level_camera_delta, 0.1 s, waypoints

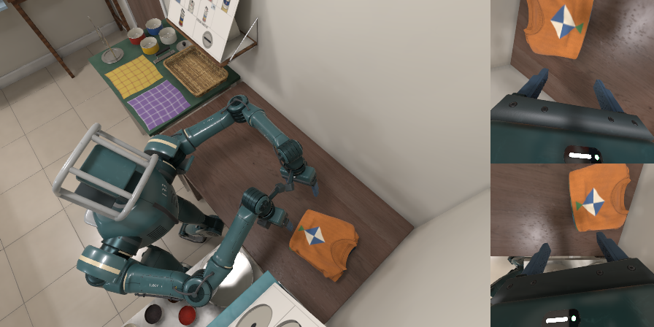R 61 937 274, 35 94 -4, 83 -33 -45, 88. L 162 935 397, 30 93 -21, -80 36 48, 87. Base. Camera 1143, -5 88 48, 100 5 0

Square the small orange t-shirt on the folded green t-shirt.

R495483507502505499505 L505480507501501506506 B500500500
